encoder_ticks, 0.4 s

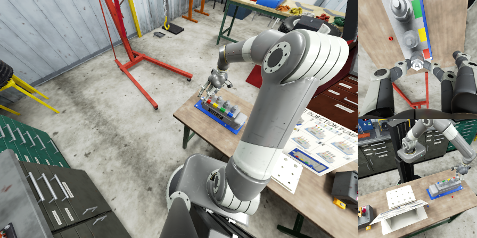R joints -4 33 16 94 -27 64 -136, 617 155 184, 0 1 -100, -78 62 1, 24, tips 0 -25 175, 30 95 176, 0 22 177, -30 95 176. Torso joints 818. Base. Camera 1 180 819, 46 17 -87, 35 -94 0
2006,2422,2226,3120,1738,2773,503,24,0,-25,175,30,95,176,0,22,177,-30,95,176,818,0,0,2048

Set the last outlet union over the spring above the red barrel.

1919,2415,2110,3121,1815,2763,1018,9,0,0,164,30,95,176,0,-18,157,-30,95,176,818,0,0,2048
